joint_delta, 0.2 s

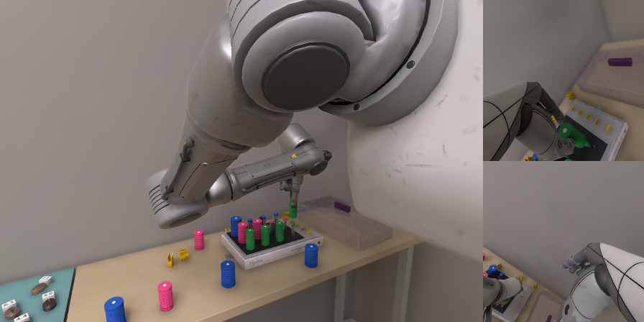R joints 91 72 -46 122 -95 99 -111, 485 -182 530, 0 0 -100, 100 0 0, 104, tips 9 -10 133, 25 112 135, 7 113 135, -11 113 131. L joints 51 18 -70 111 20 -85 65, 546 -107 163, 0 1 -100, -90 45 0, 11, tips 15 -31 134, 17 -67 135, 7 -49 68, -11 -47 61. Torso joints 826. Base. Camera -109 379 466, 88 -42 -21, -43 -90 -2

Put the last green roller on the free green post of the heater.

R500499500500500500501500 L491496493489488513500489t501489497i501511497m500500500r500500500 B500500500
